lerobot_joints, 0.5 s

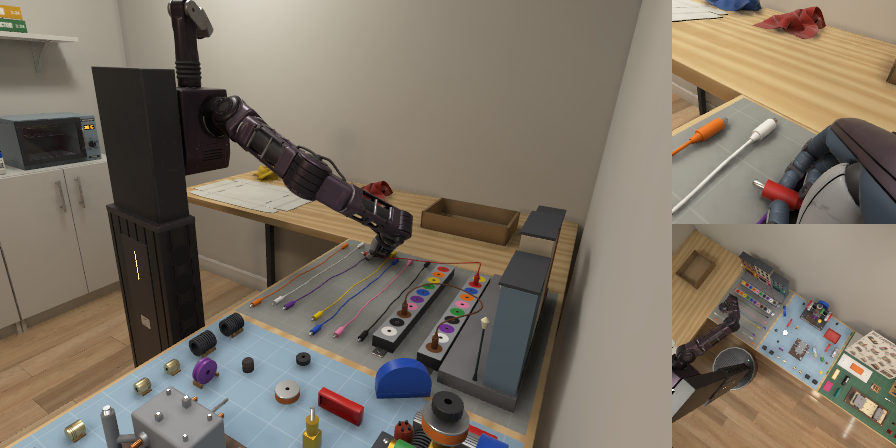R joints -42 69 18 69 136 -64 -63, 264 -471 -1, -15 48 -87, 95 30 0, 1, tips 14 28 90, 16 47 91, 5 36 60, -8 34 53, -18 33 48. Torso joints 662. Base. Camera -642 -1030 490, 75 56 -35, 61 -79 3
{"j1.pos": -42.4, "j2.pos": 68.9, "j3.pos": 18.4, "j4.pos": 69.0, "j5.pos": 136.1, "j6.pos": -64.4, "j7.pos": -63.5, "grip.pos": 2, "thumb_x.pos": 14.4, "thumb_y.pos": 27.8, "thumb_z.pos": 89.9, "index_x.pos": 15.6, "index_y.pos": 47.3, "index_z.pos": 91.1, "middle_x.pos": 5.2, "middle_y.pos": 36.3, "middle_z.pos": 60.1, "ring_x.pos": -8.4, "ring_y.pos": 34.0, "ring_z.pos": 53.3, "little_x.pos": -17.8, "little_y.pos": 32.8, "little_z.pos": 48.5, "t1.pos": 661.7, "forward.pos": 0.0, "left.pos": 0.0, "turn_left.pos": 0.0}

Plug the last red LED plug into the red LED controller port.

{"j1.pos": -43.6, "j2.pos": 69.0, "j3.pos": 19.7, "j4.pos": 69.6, "j5.pos": 136.1, "j6.pos": -64.4, "j7.pos": -63.1, "grip.pos": 0, "thumb_x.pos": 15.8, "thumb_y.pos": 37.0, "thumb_z.pos": 85.5, "index_x.pos": 17.8, "index_y.pos": 37.2, "index_z.pos": 86.1, "middle_x.pos": 5.2, "middle_y.pos": 36.3, "middle_z.pos": 55.6, "ring_x.pos": -8.4, "ring_y.pos": 33.9, "ring_z.pos": 49.8, "little_x.pos": -17.3, "little_y.pos": 32.8, "little_z.pos": 44.9, "t1.pos": 661.7, "forward.pos": 0.2, "left.pos": -0.1, "turn_left.pos": 0.0}
